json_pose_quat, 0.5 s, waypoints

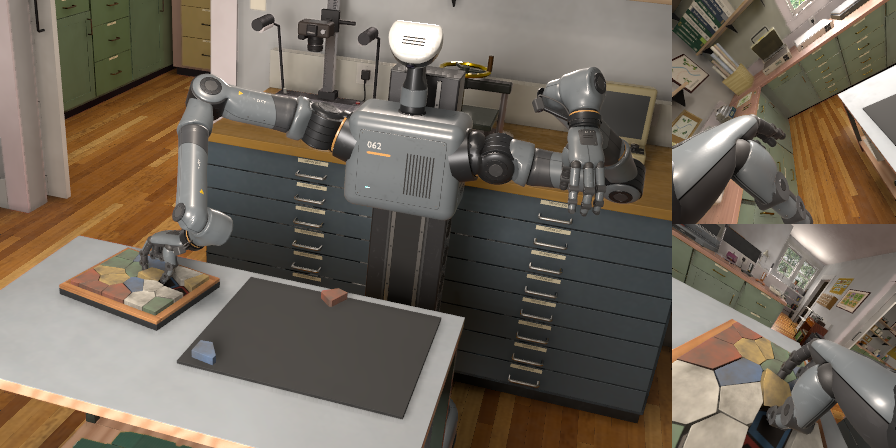R 435 -501 44, 1 -30 -95, -30 -91 28, 24, tips 17 17 124, 26 71 125, 6 45 63, -14 42 56. L 370 401 384, 0 0 -100, -96 -29 0, 96, tips 17 13 122, 29 -106 123, 6 -107 125, -18 -107 121. Base. Camera 1947 373 990, -87 -25 -42, -30 95 6
{"right": {"position": [0.435, -0.501, 0.044], "rotation": [0.148, 0.977, -0.150, 0.027], "gripper": 0.024, "thumb": [0.017, 0.017, 0.124], "index": [0.026, 0.071, 0.125], "middle": [0.006, 0.045, 0.063], "ring": [-0.014, 0.042, 0.056]}, "left": {"position": [0.370, 0.401, 0.384], "rotation": [0.000, 0.803, -0.595, 0.000], "gripper": 0.096, "thumb": [0.017, 0.013, 0.122], "index": [0.029, -0.106, 0.123], "middle": [0.006, -0.107, 0.125], "ring": [-0.018, -0.107, 0.121]}, "base": [0.000, 0.000, 0.000]}

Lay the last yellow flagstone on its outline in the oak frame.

{"right": {"position": [0.435, -0.501, 0.048], "gripper": 0.030, "thumb": [0.017, 0.013, 0.124], "index": [0.026, 0.074, 0.125], "ring": [-0.013, 0.043, 0.056]}}
